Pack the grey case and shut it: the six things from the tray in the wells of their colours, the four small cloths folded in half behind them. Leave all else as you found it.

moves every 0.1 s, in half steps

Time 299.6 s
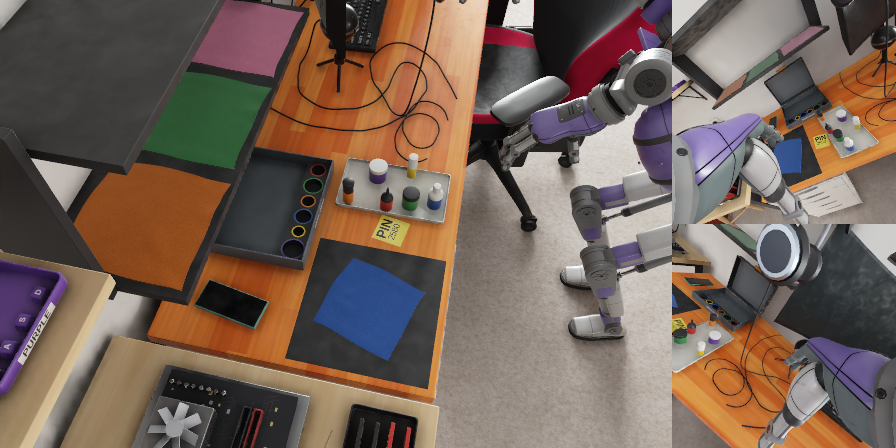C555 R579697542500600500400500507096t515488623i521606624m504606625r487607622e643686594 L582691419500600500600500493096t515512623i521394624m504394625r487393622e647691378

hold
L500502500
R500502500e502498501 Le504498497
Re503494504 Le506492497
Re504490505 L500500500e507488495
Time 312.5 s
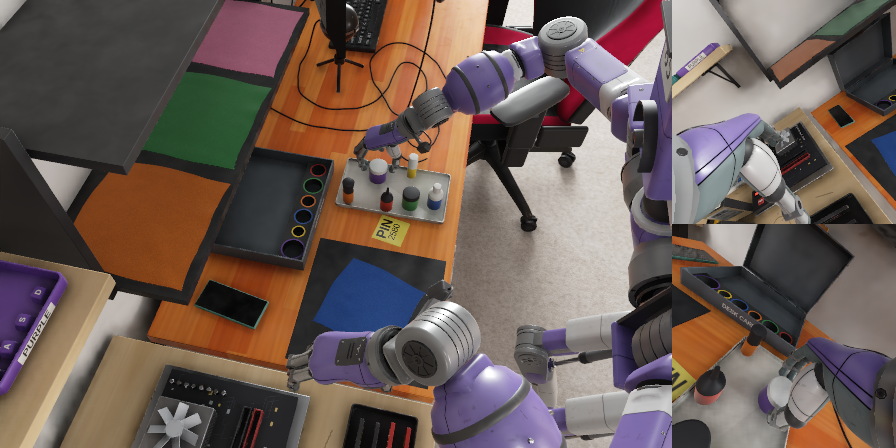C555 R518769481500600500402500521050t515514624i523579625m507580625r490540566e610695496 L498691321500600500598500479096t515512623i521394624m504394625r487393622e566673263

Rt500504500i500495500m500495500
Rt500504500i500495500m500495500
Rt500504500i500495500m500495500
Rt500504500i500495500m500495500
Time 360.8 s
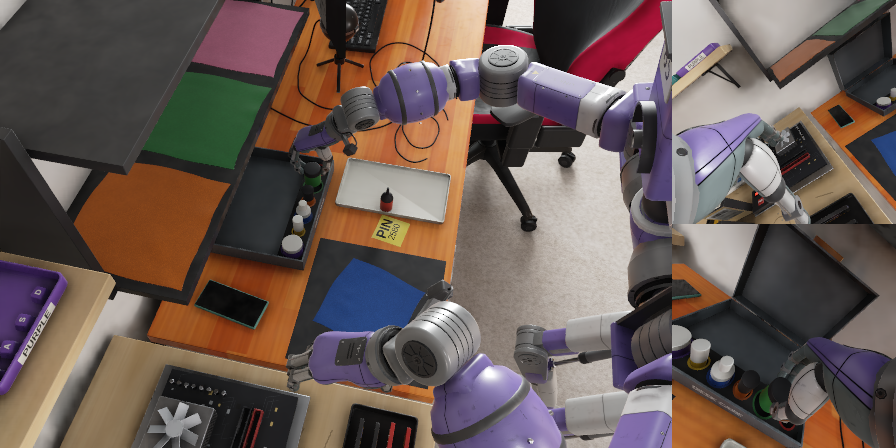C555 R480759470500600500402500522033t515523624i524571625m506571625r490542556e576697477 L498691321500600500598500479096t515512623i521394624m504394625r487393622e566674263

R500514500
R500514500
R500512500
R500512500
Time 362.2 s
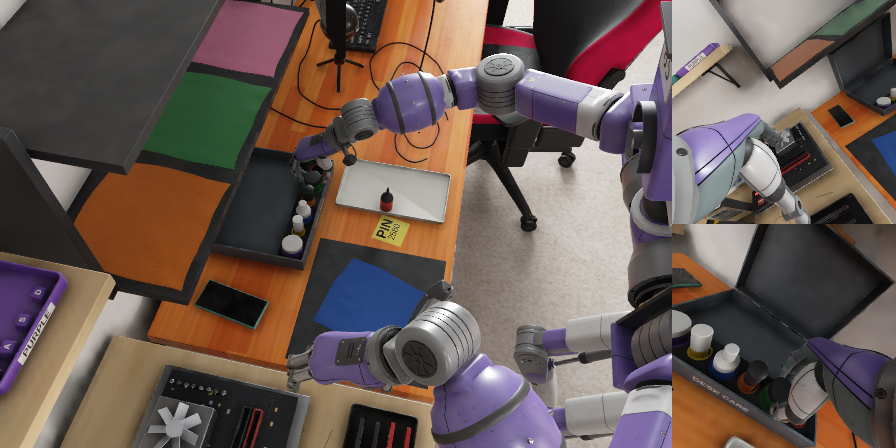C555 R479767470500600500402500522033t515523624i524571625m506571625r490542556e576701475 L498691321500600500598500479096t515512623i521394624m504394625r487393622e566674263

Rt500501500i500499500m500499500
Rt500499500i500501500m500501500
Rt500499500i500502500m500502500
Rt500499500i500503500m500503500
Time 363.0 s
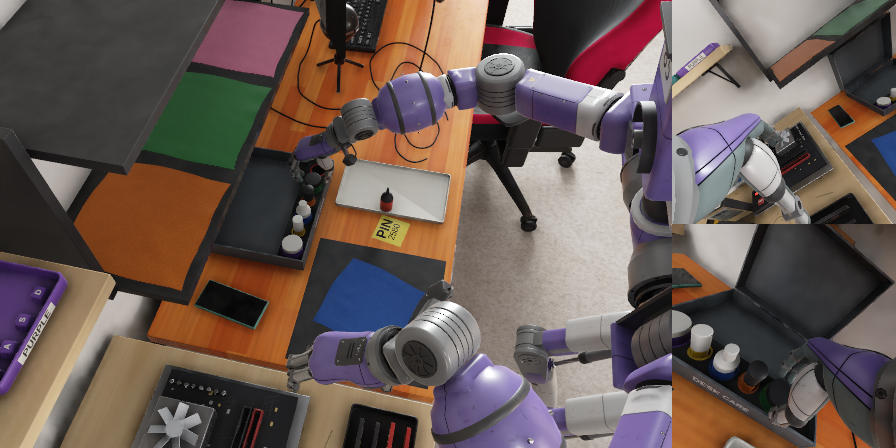C555 R479766470500600500402500522046t515516624i524578625m506578625r490541559e576701475 L498691321500600500598500479096t515512623i521394624m504394625r487393622e566674263

Rr500499506
Rr500499505
Rr500499504
hold
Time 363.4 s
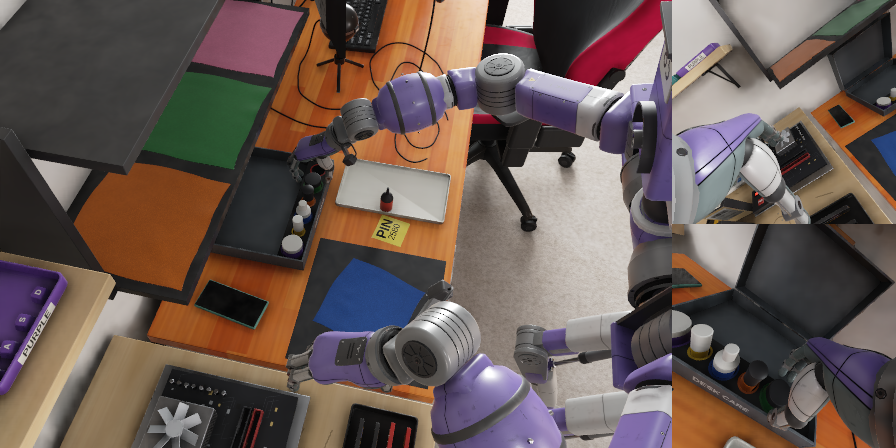C555 R479766470500600500402500522049t515515624i524579625m506579625r490540565e576701475 L498691321500600500598500479096t515512623i521394624m504394625r487393622e566674263

Rr500500501
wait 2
R501482498
R501462498
R499448502
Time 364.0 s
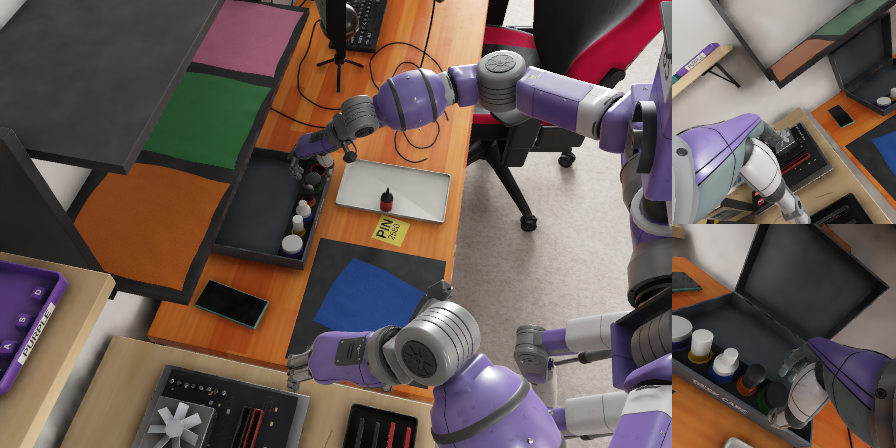C555 R480763470500600500402500522049t515515624i524579625m506579625r490540566e576699476 L497691321500600500598500479096t515512623i521394624m504394625r487393622e566674263

R503448499e505468512
R519452494
R539462492
R559478484
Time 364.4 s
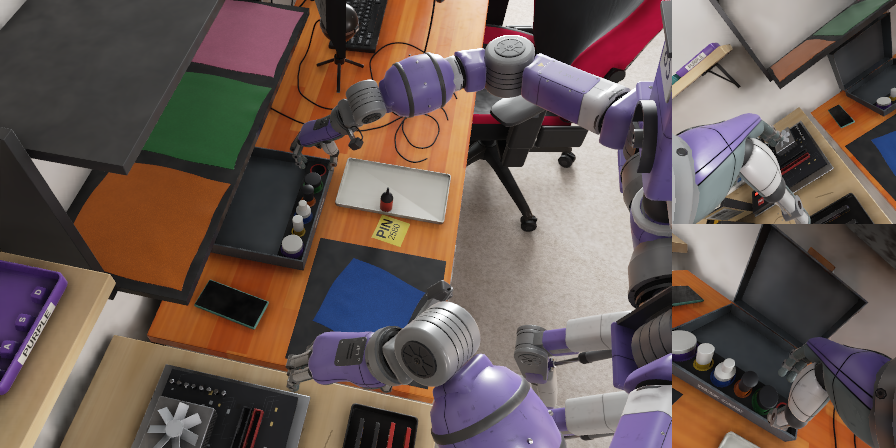C555 R484753469500600500402500522049t515515624i524579625m506579625r490540566e580693481 L497691321500600500598500478096t515512623i521394624m504394625r487393622e566673263

R574492481
R579502481
R580504480
R578504479
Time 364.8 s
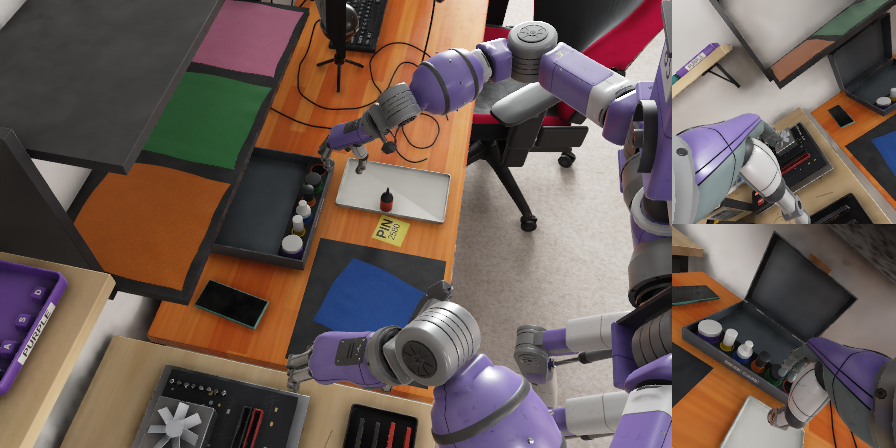C555 R500752464499600500402499522049t515515624i524579625m506579625r490540566e593692490 L498691321500600500598500478096t515512623i521394624m504394625r487393622e566674263

R580504480
R582504479
R578504479
R559516484
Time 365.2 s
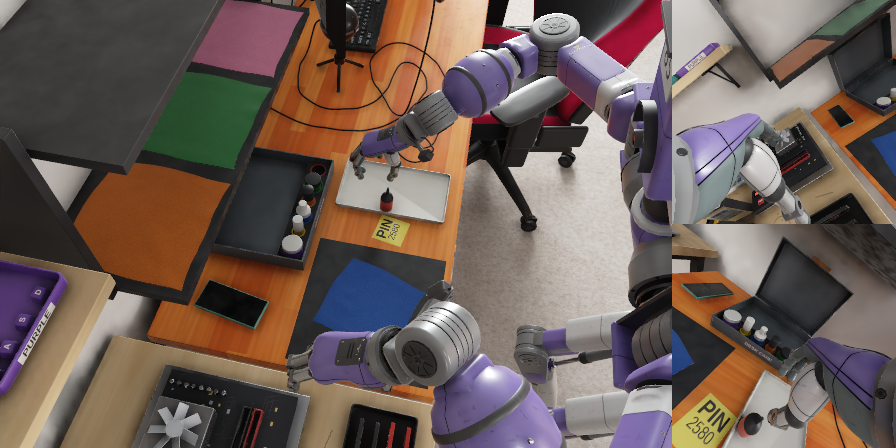C555 R518752460499600500402499522049t515515624i524579625m506579625r490540566e605692495 L498691321500600500598500478096t515512623i521394624m504394625r487393622e566673263

R538530489
R519536494
R505536498
R500536500
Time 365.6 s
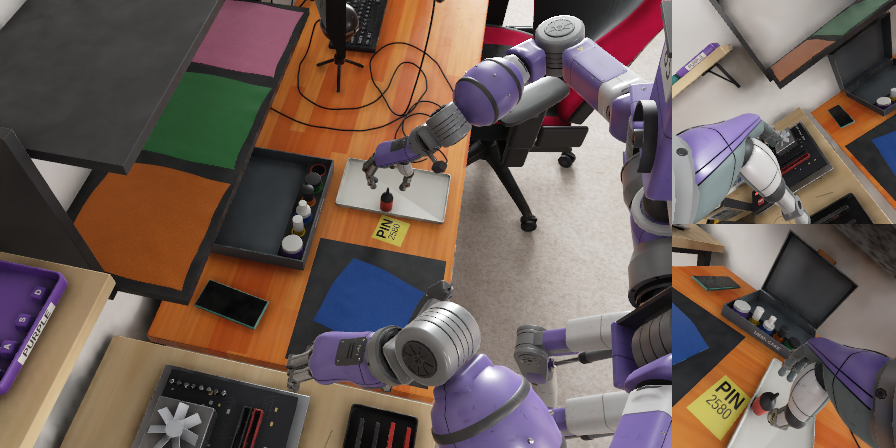C555 R523759458500600500402500522049t515515624i524579625m506579625r490540566e608694496 L498691321500600500598500479096t515512623i521394624m504394625r487393622e566673263

R500536500
R500536500e493508496
R499534502
R500528500
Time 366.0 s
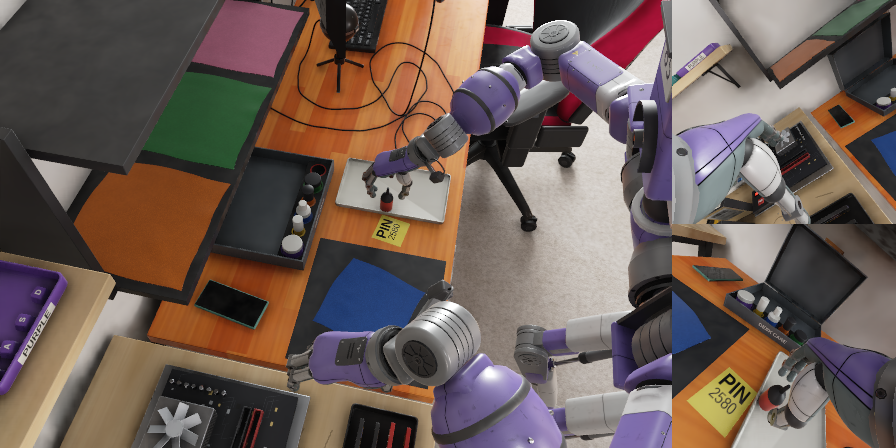C555 R523767458500600500402500522049t515515624i524579625m506579625r490540566e606696495 L498691321500600500598500479096t515512623i521394624m504394625r487393622e566673263

R500524500
R500514500
hold
hold
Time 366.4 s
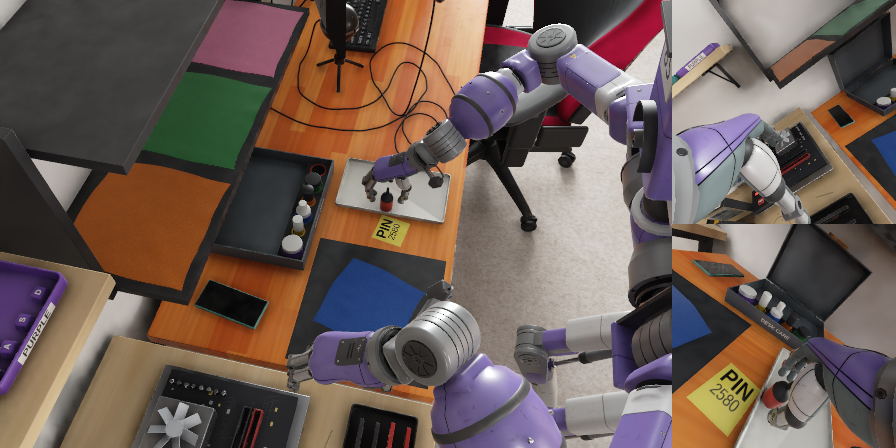C555 R523770458500600500402500522049t515515624i524579625m506579625r490540566e606698495 L498691321500600500598500479096t515512623i521394624m504394625r487393622e566673263

hold
R500500500t500505500i499495500m500495500
hold
Rt500505500i500495500m500495500
Rt500504500i500495500m500495500
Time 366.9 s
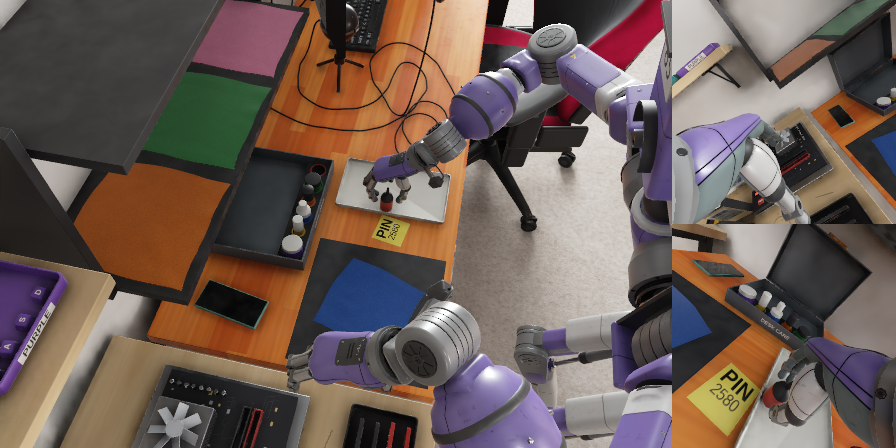C555 R523770458500600500402500522039t515519624i524574625m506574625r490540566e606698495 L498691321500600500598500479096t515512623i521394624m504394625r487393622e566673263

Rt500504500i500495500m500495500
Rt500504500i500495500m500495500
Rt500504500i500495500m500495500
Rt500504500i500495500m500495500
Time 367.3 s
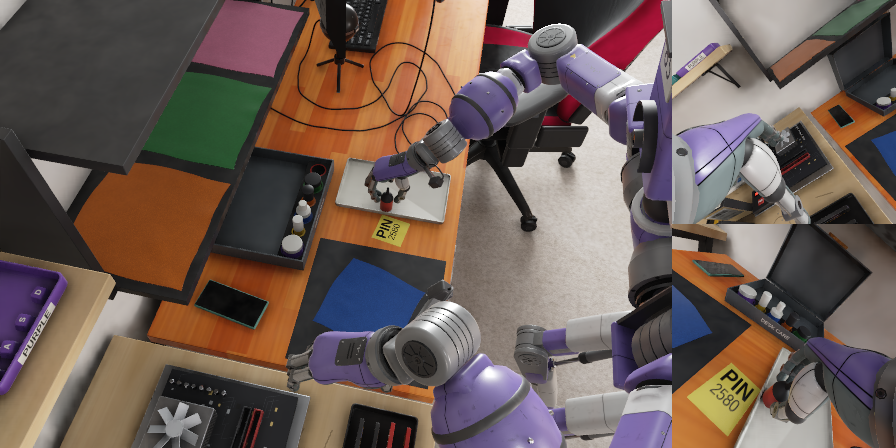C555 R523770458500600500402500522028t515524624i524567625m506567625r490540566e606698495 L498691321500600500598500479096t515512623i521394624m504394625r487393622e566673263

Rt500504500i500495500m500495500
Rt500505500i500495500m500495500
Rt500501500i500499500m501500500
Rt501507498i499497499m500498499
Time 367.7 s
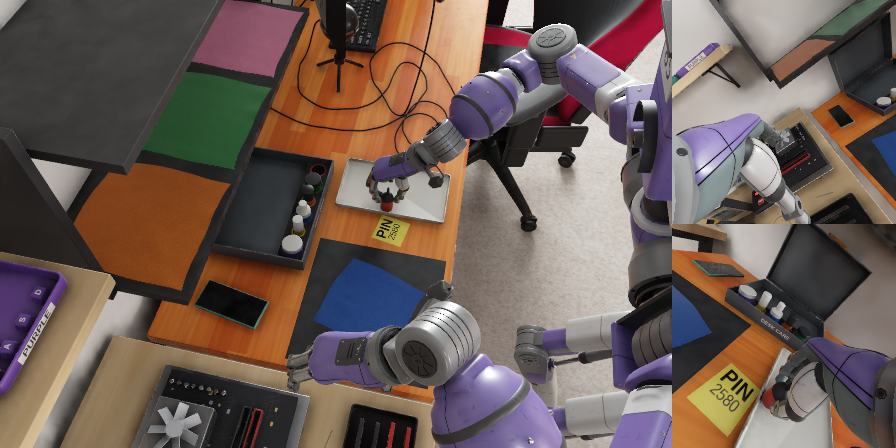C555 R523770458500600500402500522025t515525625i524565626m506565626r490540566e606698495 L498691321500600500598500479096t515512623i521394624m504394625r487393622e566673263

Rt501512497i499495498m500496498r500500497
Rt501516496i499492498m499493497
Rt501514496r500500497
Rt501515497i499491498r500500497
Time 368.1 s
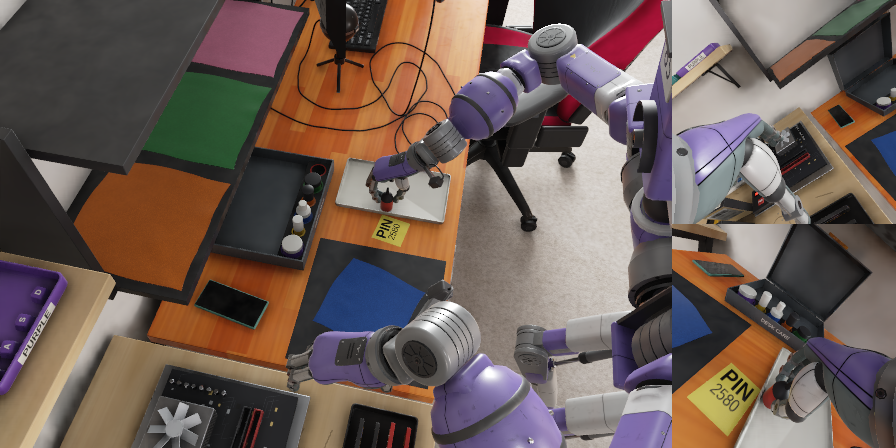C555 R523770458500600500402500522023t515527624i524565626m506564625r490540563e606698495 L498691321500600500598500479096t515512623i521394624m504394625r487393622e566673263

Rm500493498r500500497
hold
Rt502515496r500500497
R500494500
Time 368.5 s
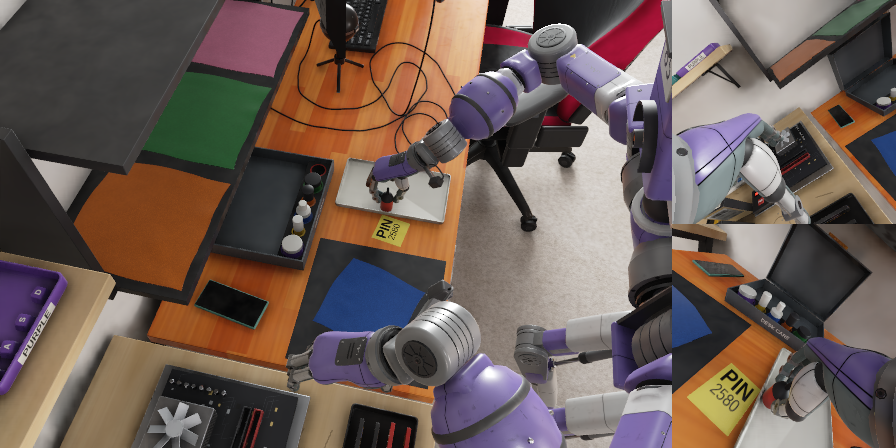C555 R523770458500600500402500522023t515527625i524565626m506564625r490540559e606698495 L498691321500600500598500479096t515512623i521394624m504394625r487393622e566673263

R500484500
R500464500r500501498
R500440500
R497434501
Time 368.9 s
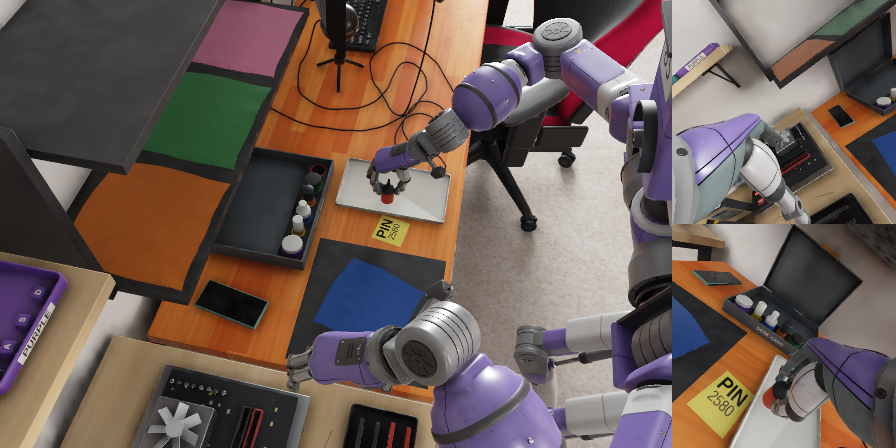C555 R523760458500600500402500522023t515527625i524565626m506564625r490541557e607695496 L498691321500600500598500479096t515512623i521394624m504394625r487393622e566673263

R491446504r500501499
R474460513
R453468527
R437478536r499501499
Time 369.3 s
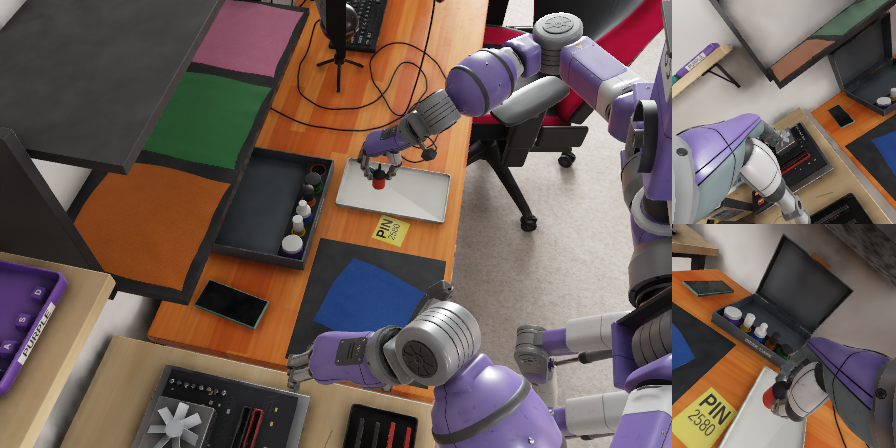C555 R516752462500600500402500522023t515527625i524565626m506564625r490542556e605692495 L498691321500600500598500479096t515512623i521394624m504394625r487393622e566673263

R428488540e460494485
R428498540e455494482
R428500540
R430500541
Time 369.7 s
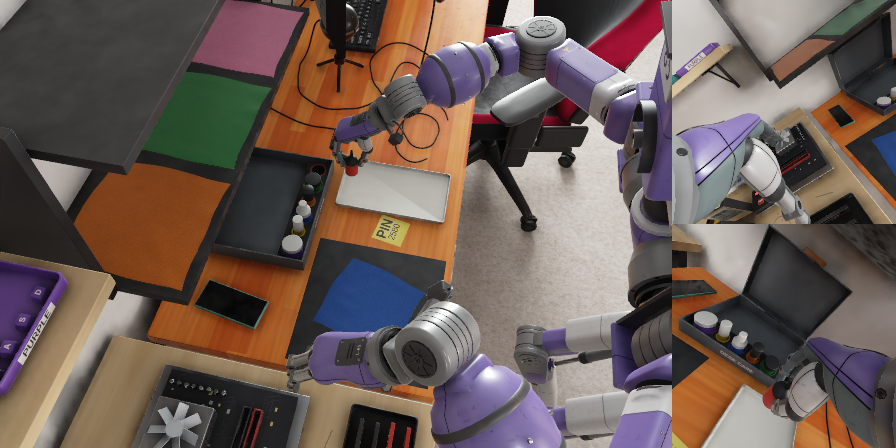C555 R502752470501600500402501522023t515527625i524565626m506564625r489543555e596691492 L498691321500600500598500479096t515512623i521394624m504394625r487393622e566674263

R427498542
R431508540
R431522540
R447532530
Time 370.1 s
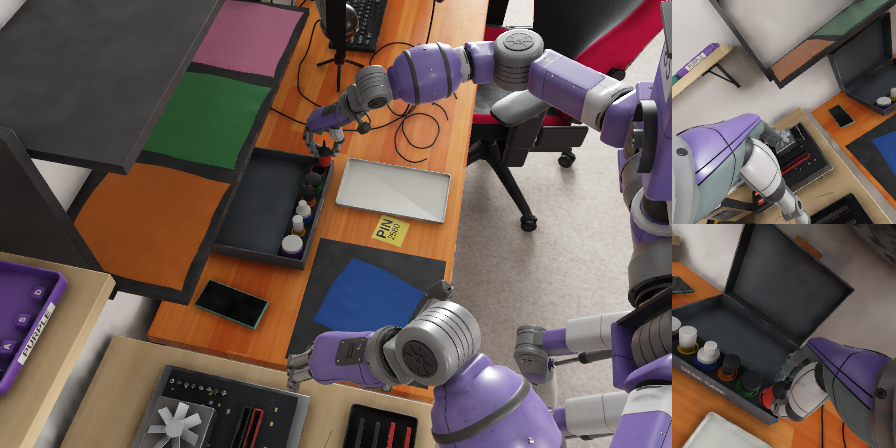C555 R485754480501600499402501522023t515527625i524565626m506564625r489543555e584693484 L498691321500600500598500479096t515512623i521394624m504394625r487393622e566674263

R467534518
R486526508
R496512503
R500504500
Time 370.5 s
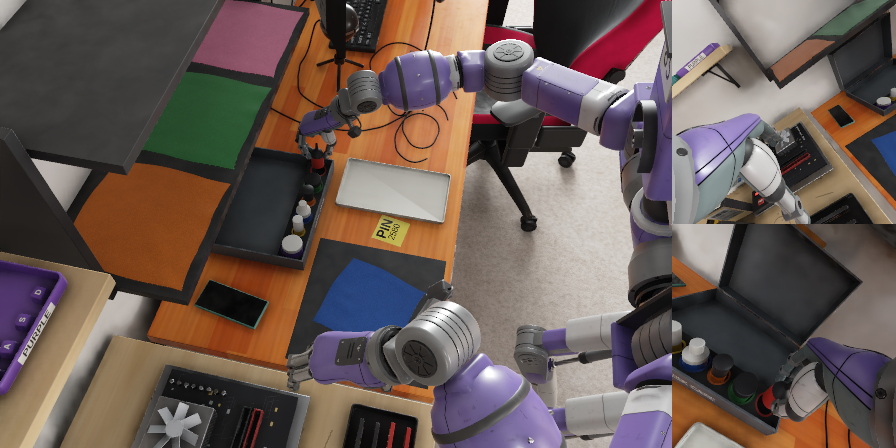C555 R482758482500600500402500522023t515527625i524565626m506564625r489543555e579696480 L498691321500600500598500478096t515512623i521394624m504394625r487393622e566674263

hold
hold
R500504500
R500508500
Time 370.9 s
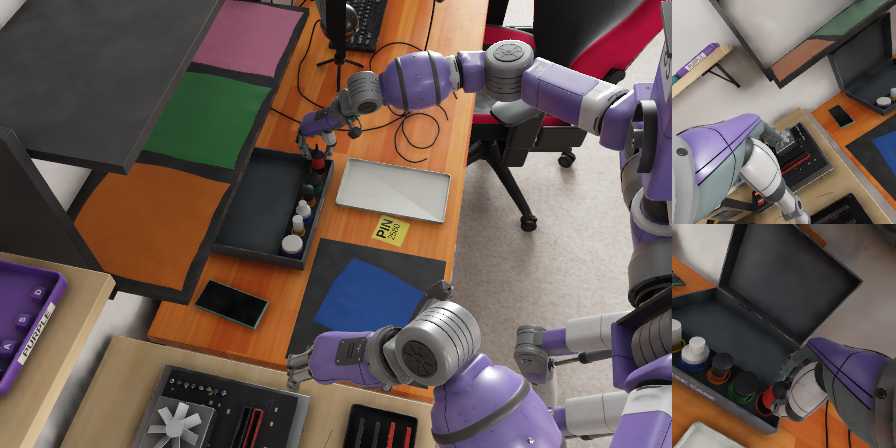C555 R482759482500600500402500522023t515527625i524565626m506564625r489543555e579696480 L498691321500600500598500479096t515512623i521394624m504394625r487393622e566674263

R500508500
R500508500
R500510500
R500512500
